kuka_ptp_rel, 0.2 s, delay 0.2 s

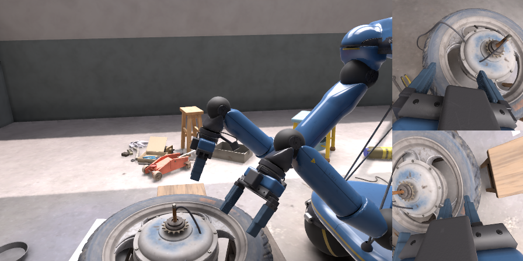R joints -9 38 94 3 -111 18, 664 -110 413, 35 10 -93, -10 -98 -15, 30. L joints -23 17 118 -32 -101 32, 581 124 403, 63 29 -72, 42 -91 0, 94. Torso joints 37. Camera 721 665 785, -8 -96 -28, -100 9 -3

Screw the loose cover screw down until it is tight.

END
